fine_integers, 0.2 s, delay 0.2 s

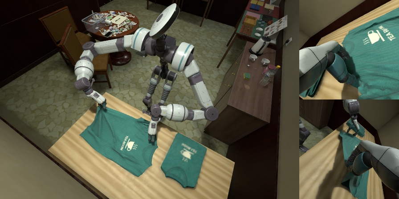R 620 -253 980, 6 -1 -100, 0 100 -1, 0, tips 12 52 150, 28 66 153, 5 74 155. L 582 217 844, 2 2 -100, -90 -44 -3, 74, tips 21 -11 153, 30 -105 155, 5 -105 155. Base. Camera 985 370 2012, -51 -24 -83, -49 87 5
62046,-25272,97951,5,30827,-181,0,1235,5248,14984,2804,6612,15337,524,7367,15485,58201,21735,84413,-26374,16472,-121,7417,2116,-1076,15346,2974,-10522,15475,536,-10542,15459,0,0,0

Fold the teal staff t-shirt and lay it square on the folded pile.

62053,-25323,97984,17,30816,-196,0,2553,8297,13545,2924,4577,14313,652,5816,14781,58171,21729,82892,-26356,16453,-145,7422,2128,-1077,15351,2969,-10500,15475,555,-10598,15445,1,6,1
